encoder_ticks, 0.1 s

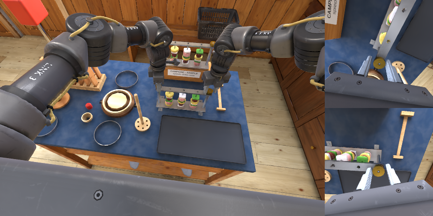R joints 92 9 -126 67 -57 15 -46, 616 -168 159, 0 0 -100, 29 -96 0, 40. L joints 85 1 -109 52 -71 7 63, 618 88 159, 0 0 -100, -99 -17 0, 40. Torso joints 874. Base. Head 7 58. Camera 119 8 755, 53 6 -85, 12 -99 0
3098,2155,612,2807,1395,2224,1529,40,3012,2055,804,2638,1236,2133,2767,40,874,0,0,2048,2128,2708

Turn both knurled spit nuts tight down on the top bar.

3100,2154,603,2812,1403,2225,1212,40,3005,2056,824,2633,1223,2118,3087,40,874,0,0,2048,2127,2708
